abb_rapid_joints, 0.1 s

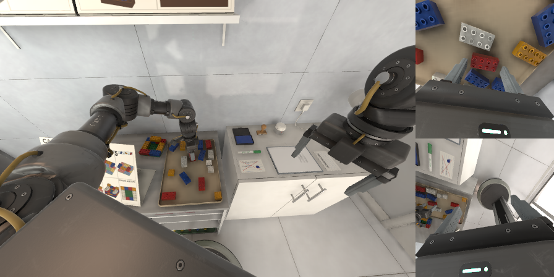R joints 135 24 -103 128 -68 36 -133, 381 -146 404, 0 0 -100, -51 -86 0, 110. L joints 83 37 -108 87 -67 -5 88, 536 308 48, 0 0 -100, 80 60 0, 74. Torso joints 750. Base. Camera 124 31 686, 63 27 -73, 39 -92 0
T_ROB_R: MoveAbsJ [135.4,24.1,-102.5,128.2,-68.2,36.4,-133.0], vmax, fine, tool0;
T_ROB_R: g_MoveTo 110.0;
T_ROB_L: MoveAbsJ [82.6,36.9,-107.7,87.5,-67.4,-4.9,87.7], vmax, fine, tool0;
T_ROB_L: g_MoveTo 74.5;
Set_torso [750.3];
Set_base [0.0,0.0,0.0];

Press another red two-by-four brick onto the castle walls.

T_ROB_L: MoveAbsJ [81.3,36.4,-107.9,86.1,-66.4,-5.3,86.9], vmax, fine, tool0;
